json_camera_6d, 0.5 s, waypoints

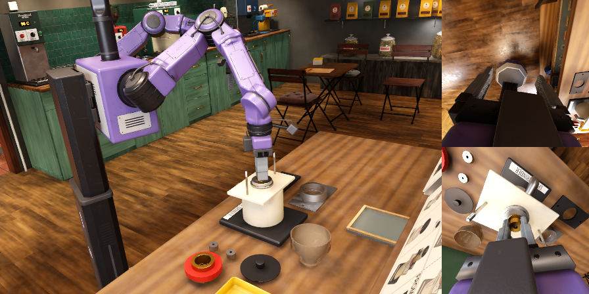R 116 75 1037, 8 92 38, -5 -37 93, 24. L 74 -255 1613, 8 92 38, 52 28 -80, 94. Base. Camera 633, -8 -92 -38
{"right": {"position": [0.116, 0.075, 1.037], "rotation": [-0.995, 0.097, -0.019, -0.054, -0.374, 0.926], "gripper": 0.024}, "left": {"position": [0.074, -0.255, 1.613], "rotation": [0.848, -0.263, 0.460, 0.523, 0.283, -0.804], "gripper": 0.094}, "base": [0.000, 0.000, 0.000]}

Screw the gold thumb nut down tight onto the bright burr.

{"right": {"position": [0.116, 0.075, 1.037], "rotation": [-0.988, 0.025, 0.154, 0.133, -0.386, 0.913], "gripper": 0.000}, "left": {"position": [0.074, -0.255, 1.613], "rotation": [0.848, -0.263, 0.460, 0.523, 0.283, -0.804], "gripper": 0.094}, "base": [0.000, 0.000, 0.000]}
